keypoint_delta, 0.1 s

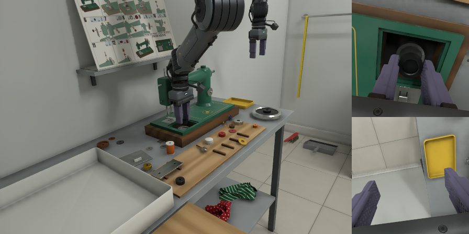R 403 194 1292, 0 100 0, -68 0 -73, 94. L 1 372 926, 0 100 0, -67 0 -74, 34. Base. Camera 449, -3 36 93, 100 7 0

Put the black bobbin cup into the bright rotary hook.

R500500500 L500520500504500504496500496 B500500500
